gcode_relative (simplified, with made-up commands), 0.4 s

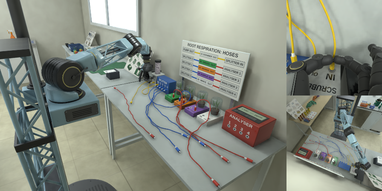R 822 511 45, 2 -10 -99, -5 99 -10, 0, tips 0 -15 159, 30 96 176, 0 8 160, -30 96 175. Base. Camera -23 -838 659, 46 78 -43, 86 -51 0

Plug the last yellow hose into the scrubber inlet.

G91 G1 X6.3 Y-1.5 Z1.2 A0.0 B0.0 C0.0 S0.6
M100 (thumb) 0.0 1.0 -0.9
M100 (ring) 0.0 -0.8 1.1
